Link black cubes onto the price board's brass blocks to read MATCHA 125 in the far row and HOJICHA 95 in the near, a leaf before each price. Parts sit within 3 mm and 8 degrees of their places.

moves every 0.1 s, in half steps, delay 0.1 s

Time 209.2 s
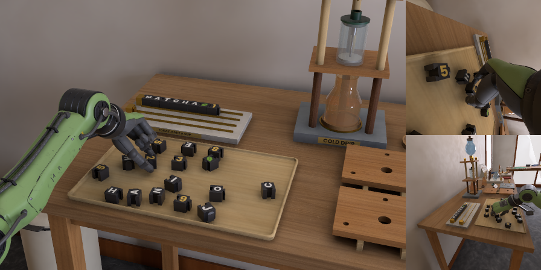C530 R471648480552585500501499600024t515520624i515575625m506543572r490540565e416627393

R509496504508562550500
R510496503515570551500
R510496500523576546500
R508496496528576543500
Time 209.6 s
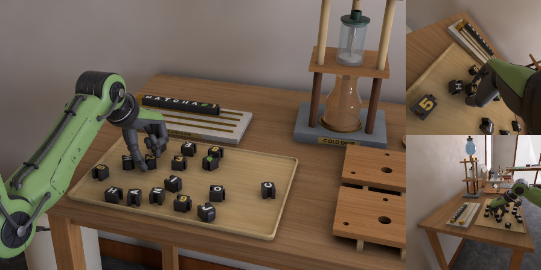C530 R472647481516598492547499588026t515519624i515576625m506543574r490540566e424625400

R506498495533576539500t500502500i500497500
R505500494538570533500t500505500i500495500m500500499r500500499
R506502492540562527500t500502500i500497500m500501500r500500501
R503502492539550521500t500504500i500496500r500500499
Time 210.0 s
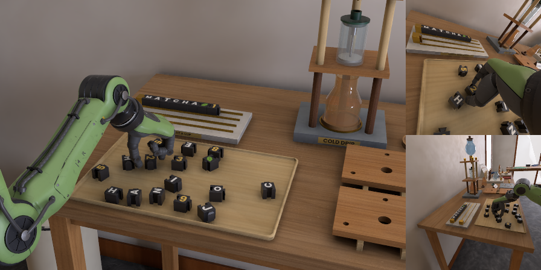C530 R472647480490598517586499551021t515522624i515573625m506543574r490540565e426625397

R500500493534536515500t500499500i500501500m500500501r500500501
R500500497520518507500i500501500
R500500500506506502500i500501500
hold
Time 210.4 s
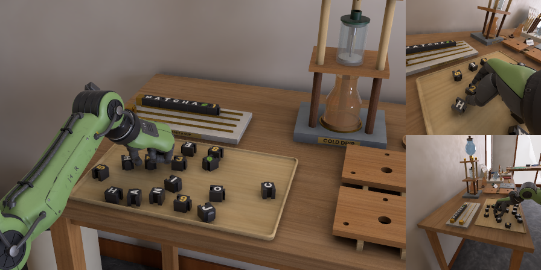C530 R472647480487591539595500532021t515522624i515573626m506543574r490540566e425625389

hold
R500500497512508504500t500497500i500503500
R499502494524516508500t500500501i499500500
R499504494527516507500t500501500i500499500
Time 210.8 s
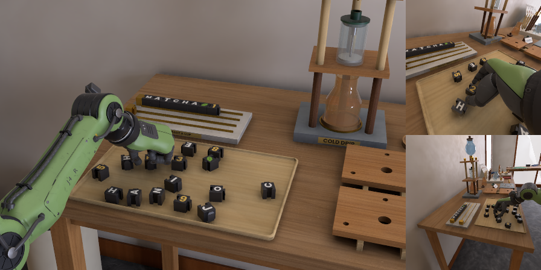C530 R472647480487589544596500527024t515520624i515574626m506543574r490540566e425625387

R501502496525512506500t500504500i500495500
R501502498515508503500t500506500i500494500
Ri500494500
R500500500t500505500i500494500
